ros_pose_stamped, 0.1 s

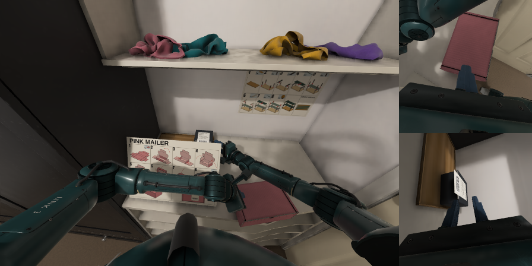R 643 -146 882, 84 51 -20, 18 9 98, 30. L 339 -187 905, 20 -60 -78, -98 -15 -14, 0. Base. Head -5 40. Camera 114 -7 1421, 76 -6 -64, -8 -100 0
right_pose: {position: {x: 0.6429, y: -0.1459, z: 0.8820}, orientation: {x: 0.385, y: 0.671, z: 0.554, w: 0.307}}
right_gripper: {position: 0.0300}
left_pose: {position: {x: 0.3393, y: -0.1865, z: 0.9045}, orientation: {x: 0.700, y: -0.631, z: 0.292, w: 0.163}}
left_gripper: {position: 0.0000}
base: {forward: 0.0000, left: 0.0000, turn_left: 0.000}
head: {pan: -0.079, tilt: 0.698}

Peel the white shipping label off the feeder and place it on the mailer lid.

right_pose: {position: {x: 0.6500, y: -0.1313, z: 0.8671}, orientation: {x: 0.358, y: 0.688, z: 0.560, w: 0.292}}
left_pose: {position: {x: 0.3392, y: -0.1865, z: 0.9046}, orientation: {x: 0.700, y: -0.631, z: 0.292, w: 0.163}}
base: {forward: -0.0003, left: -0.0002, turn_left: 0.000}
